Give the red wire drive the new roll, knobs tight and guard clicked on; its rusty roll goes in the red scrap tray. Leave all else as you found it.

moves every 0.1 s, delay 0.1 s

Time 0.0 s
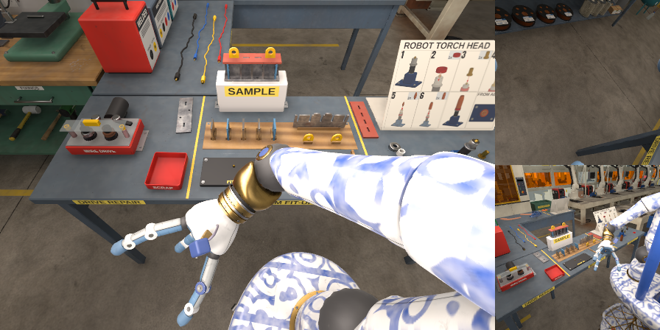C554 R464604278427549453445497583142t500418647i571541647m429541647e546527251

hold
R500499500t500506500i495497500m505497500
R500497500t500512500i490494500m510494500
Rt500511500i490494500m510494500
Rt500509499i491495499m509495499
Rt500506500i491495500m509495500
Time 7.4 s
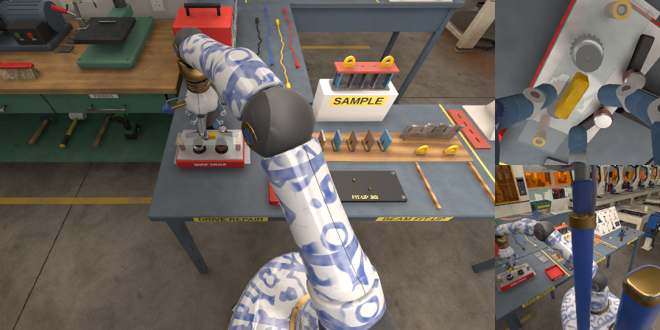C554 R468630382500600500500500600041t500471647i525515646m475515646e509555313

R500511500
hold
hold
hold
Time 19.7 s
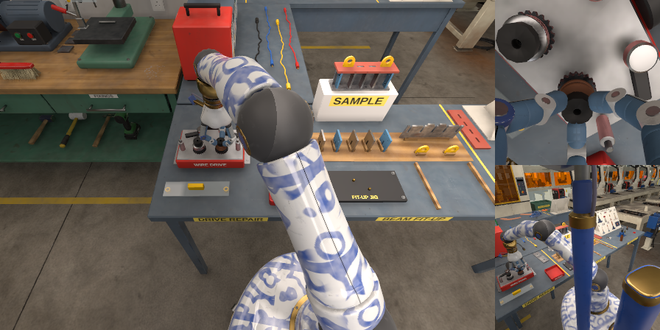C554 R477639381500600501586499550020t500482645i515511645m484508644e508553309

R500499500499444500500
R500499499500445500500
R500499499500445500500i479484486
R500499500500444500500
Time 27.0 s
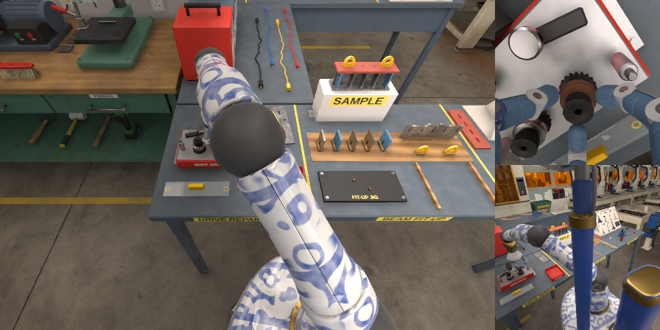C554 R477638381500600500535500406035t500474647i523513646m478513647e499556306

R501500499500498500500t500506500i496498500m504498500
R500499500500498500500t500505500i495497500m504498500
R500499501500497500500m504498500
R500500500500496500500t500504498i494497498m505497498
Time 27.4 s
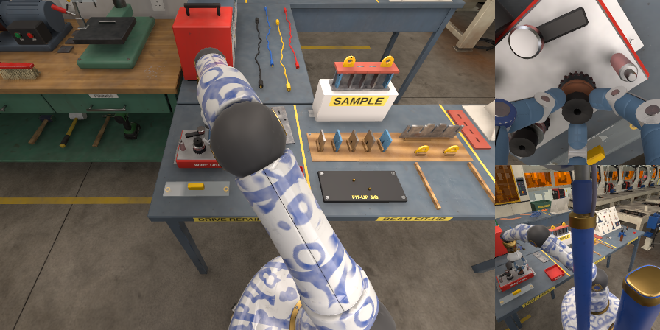C554 R478638381500600500537500407025t500480647i517510647m481511647e499555306

R500500500500490500500t500509495i488493493m512493493
R500500500500483500500t500512494i484490491m516491491
R500499500500472500500t500512494i485490491
R500499500500462500500t500513494i483489490m517491491
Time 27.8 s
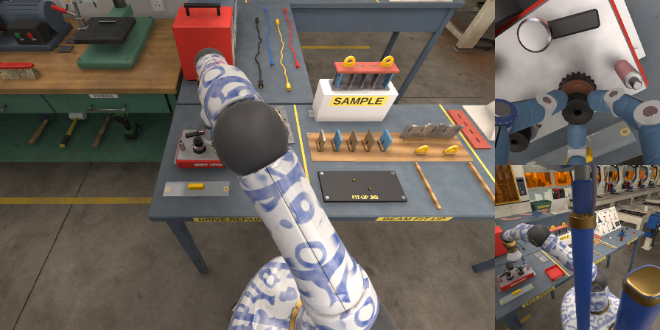C554 R478638381500600500560499420021t500482646i515509646m482509646e501555306

R500499500500454500500t500514493i481489488m519491489
R501499500500448500500t500516492i479487486m522489487
R501499500500444500500t500518490i477485484m524488485
R501499500500444500500t500519489i476485483m525488484
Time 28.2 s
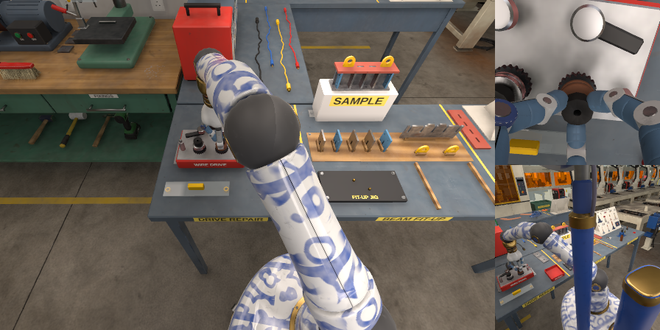C554 R478639381501600500596499471020t500482646i515509646m482509646e504554308

R501499500500444500500t500519490
R501499500500444500500m525489485
R501499500500444500500
R501499500500444500500
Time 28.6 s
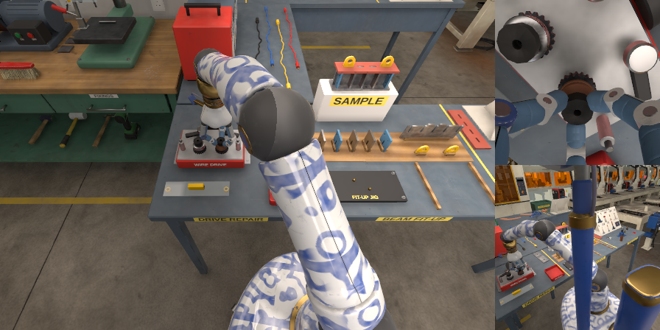C554 R477638381500600501581499559020t500482646i515509646m483508645e510553310

R501499500500444500500
R501499500500444500500
R501499500499444500500
R501499501499445500500
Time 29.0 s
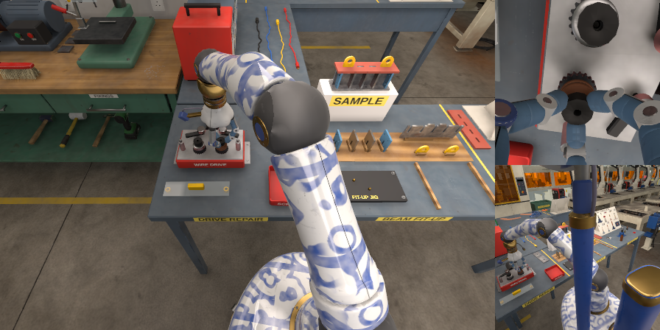C554 R477638381500600501522499598020t500482646i515509646m483508645e513552311

R501499501500445500500i476484483m525490485
R501499501500444500500
R501499501500444500500
R501499501500444500500
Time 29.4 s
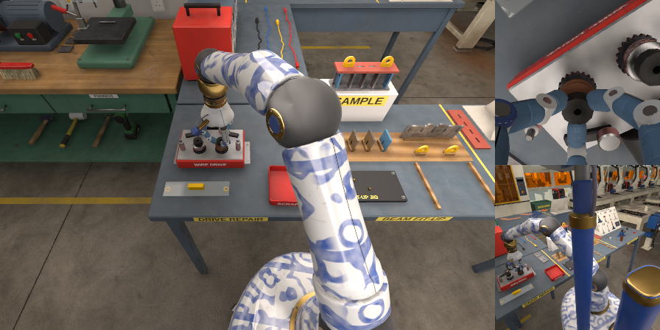C554 R478638381500600500444500583020t500482646i516508646m484509645e517553314

R500499500500444500500
R500499500500444500500
R500499500500444500500
R500499500500444500500
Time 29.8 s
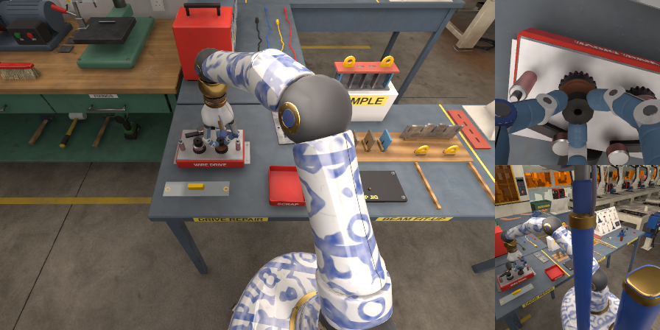C554 R478638381500600500400500505020t500482646i516508646m484509645e523554317

R500499500500444500500
R500500500500444500500
R500500500500444500500
R500499500500445501500
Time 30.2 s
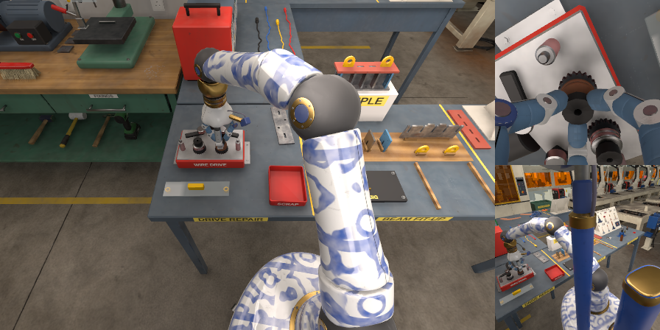C554 R478638381500600500428500430020t500482646i516508646m484509645e527556320

R500499500500444501500
R500500500500444500500
R500500500500444500500
R500500500500444500500
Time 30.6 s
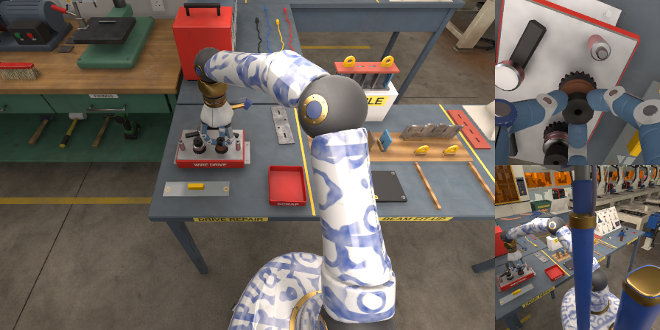C554 R478638381501600500491500400020t500482646i516508646m484509645e530557322

R500500499500444500500
R500500500500448501500
R501500500500467501500
hold
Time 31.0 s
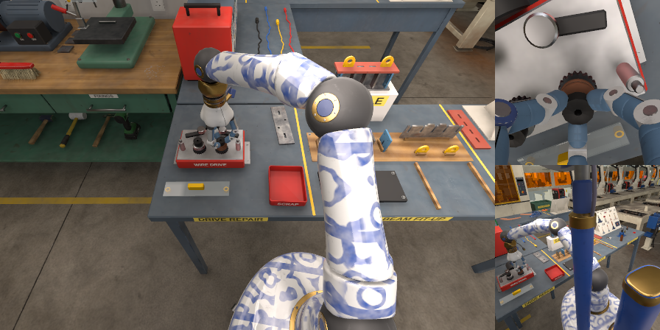C554 R477638381500600500565500424020t500482646i516508646m484509645e534560325

R501499500500498500500t500516492i477487485m521491488
Rt500513494i481490489m517494491
hold
Rt500510495i485491491m514494493
R500500500500501500500t500504499i495497498m505498498
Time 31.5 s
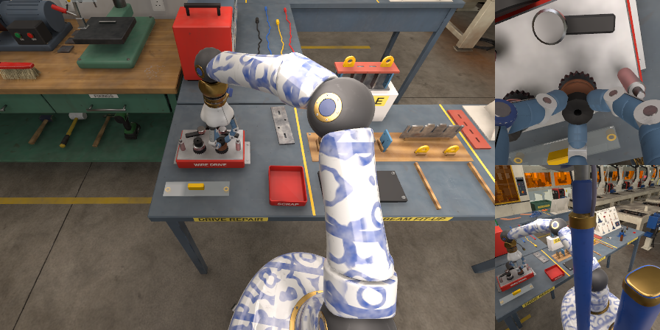C554 R478638381500600500566500425021t500482646i516509646m483510645e534560325

Rt500499500i501500500m500499500
R500500500500502500500t500499500m499500500
R500500500500502500500t500498500i501501500m499501500
R500500500500503500500t500498500i501501500m499501500
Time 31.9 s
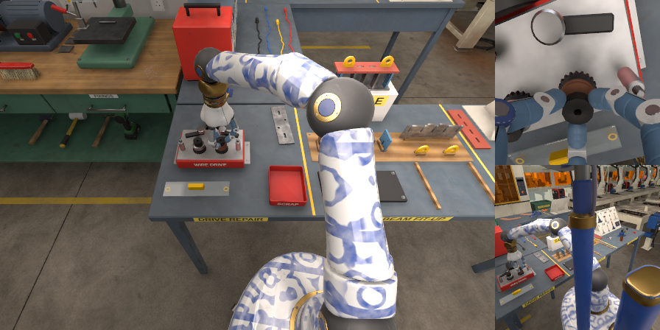C554 R477638381500600500564500424025t500479646i518510646m481510646e534560325

R500500500500504500500t500495500i505503500m496503500
R500499500500510500500t500495500i505503500m495503500
R500499499500517500500m496502500
R500499499500528500500t500498500i502502500
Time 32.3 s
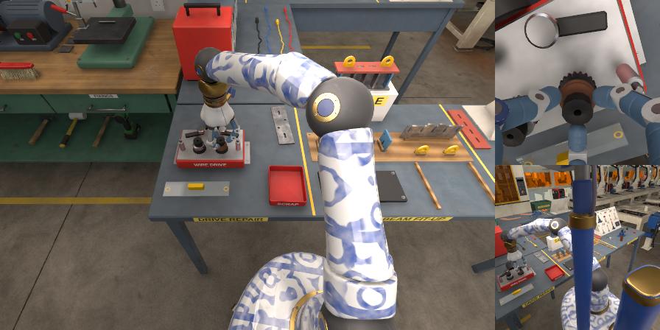C554 R478638381500600500556500417034t500475646i522512646m478513646e534560324

R500500500500538500500
R500500500500546500500
R500499500500552500500
R500499500500555500500
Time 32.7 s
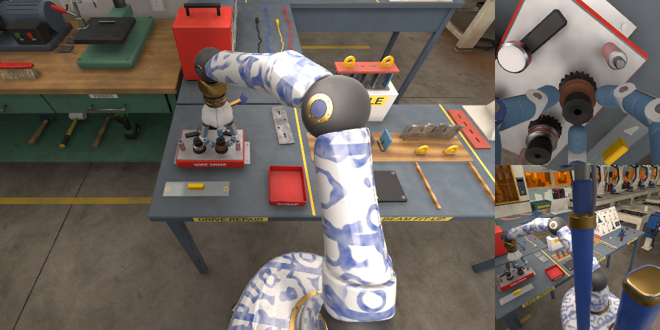C554 R478638381500600500491500400037t500473646i523514646m477513646e530557322

R500499500500556500500
R500500500500556500500
R500500500499556500500
R500500500499556500500
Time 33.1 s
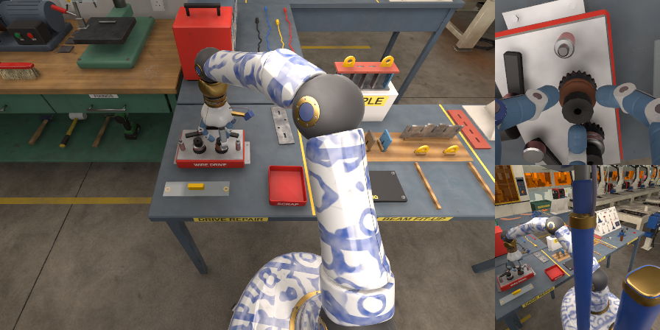C554 R477638381500600500421500439037t500473646i523514646m477513646e526555319

R500499500500556500500
R500499500500556500500
R500500500500555500500
R500500500500556500500
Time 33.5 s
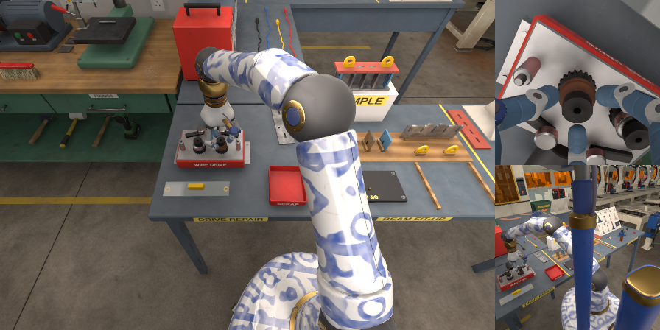C554 R477638381499600500400499506037t500473646i523514646m477513646e523554317

R500500500500556500500
R501500500500556500500
R501500500499556500500
R500499500499556500500
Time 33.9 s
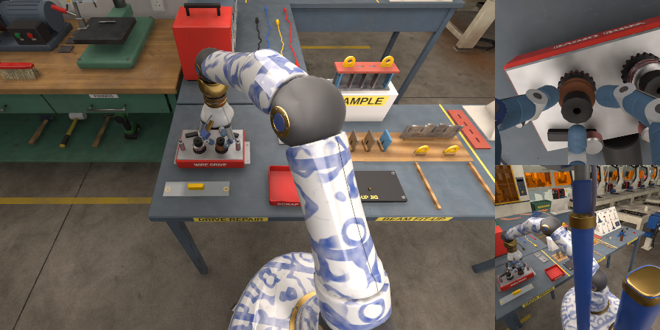C554 R478638381499600500445500584037t500473646i523514646m477513646e518552314

R500499500500555500500
R500499500500555500500
R500500500500556500500
R500500500500556500500
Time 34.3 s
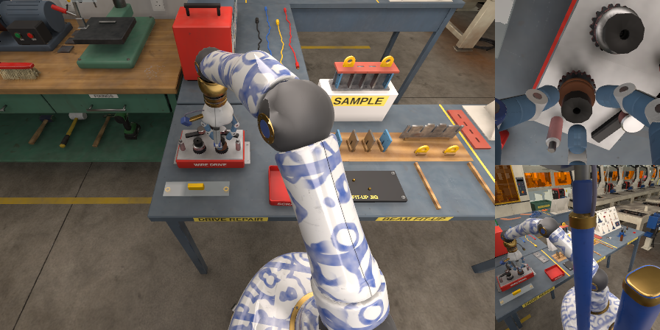C554 R477638381499600500523500597037t500473646i523514646m476513646e513552312

R500500500500556499500
R501499500500556500500
R500500500500556500500
R500500500500556500500
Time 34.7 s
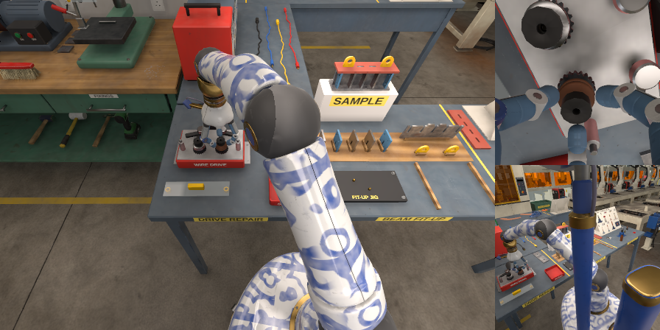C554 R478638381500600500587500549037t500473646i523514646m476513646e509553310

R500500500500555500500
R500500500500555500500
R500500499500556500500
R500499499500556500500
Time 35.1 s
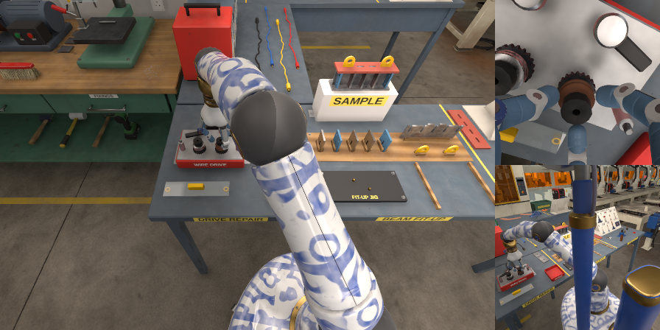C554 R477638381500600500598500480037t500473646i523514646m476513646e506553308

R500499500500556500500
R500500500500556500500
R500500500500552500500
R500499500500533500500e490504496
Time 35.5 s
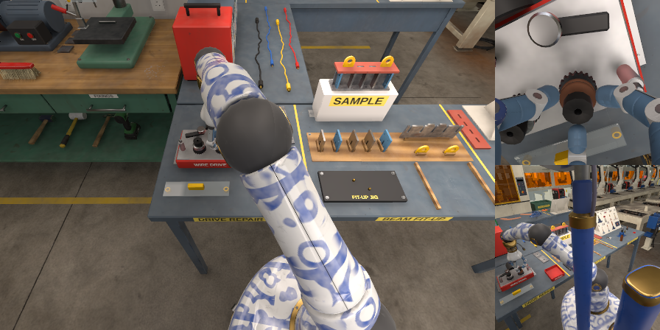C554 R478638381500600500545500411037t500473646i523514646m476513646e500555306

hold
R500500500
R501500500500500499500
hold
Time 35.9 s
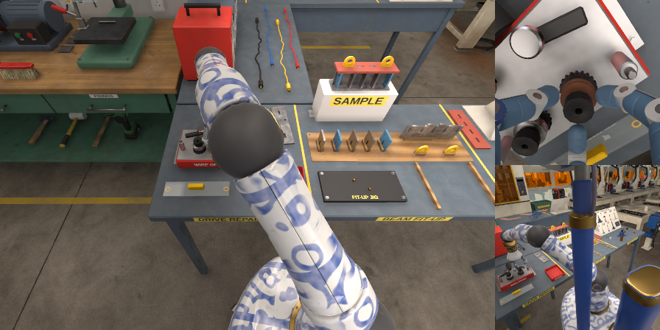C554 R478638381500600500535500406037t500473646i523514646m476513646e498556305

hold
R500500500500499500500t500502500i498499500m501499500
Rt500504500i496498500m506497500
R500500500500498500500t500504500m508495500
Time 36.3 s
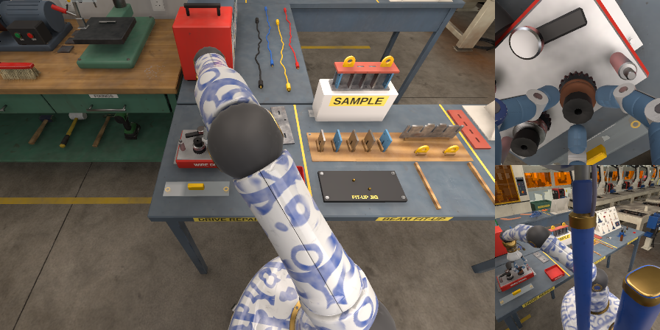C554 R477638381501600500535500406036t500474646i522513646m477513646e498556305

Rt500504500i496497500m503498500
R500500500500497500500t500504500i496497500m504498500
R500500500500495500500t500504500i496497500m499501500
R500500500500490500500t500501500i497498499m503499499
